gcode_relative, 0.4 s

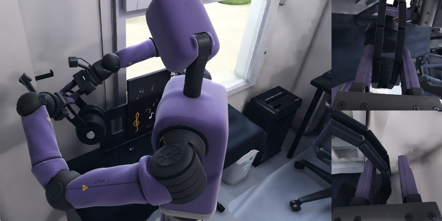R 431 -202 1068, 73 44 -53, 65 -69 32, 28. L 395 -120 1094, -3 -82 -58, -71 -39 59, 30. Camera 39 539 1634, 7 -79 -61, -99 -14 7

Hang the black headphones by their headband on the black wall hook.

T1 G91 G1 X-4.6 Y-3.3 Z3.2 A0.0 B0.0 C0.0 S48.9
T2 G91 G1 X0.0 Y0.0 Z0.0 A0.0 B0.0 C0.0 S0.0
